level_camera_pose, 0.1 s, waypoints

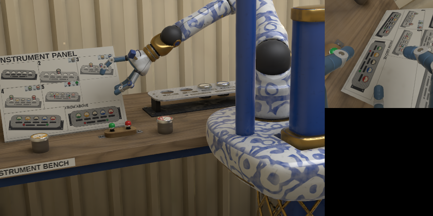R -181 387 1678, -81 58 -11, -36 -35 87, 84, tips 0 -50 147, 43 25 147, -44 25 147. Base. Camera 554, -1 28 96, 100 4 0
R455597669419558489464465587084t500500500i500500500m500500500 B500500500

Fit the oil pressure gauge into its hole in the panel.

R439597657418557496470463588085
